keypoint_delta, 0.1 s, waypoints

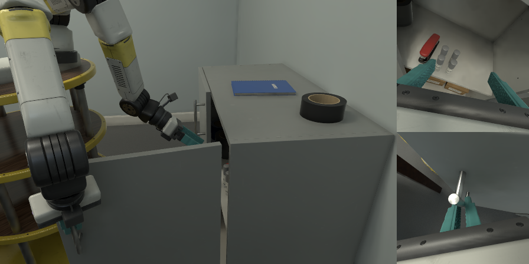R -285 442 454, -28 88 38, 81 0 58, 12. L 0 452 814, 78 62 -3, 13 -21 -97, 110. Camera 1114, -1 44 90, 100 2 0

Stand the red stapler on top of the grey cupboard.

R504497502509501503490502489 L504515492499496494516485498
